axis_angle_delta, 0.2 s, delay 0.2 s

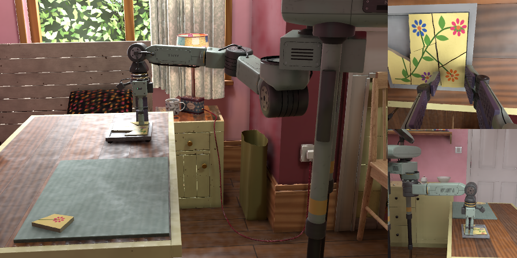R 779 -224 803, -3 6 -100, 39 -92 -7, 46. Base. Camera 37 1240 1279, 33 -90 -30, -94 -34 -1

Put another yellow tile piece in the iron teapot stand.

position: 0.0 0.0 -0.1; gripper: 6.1
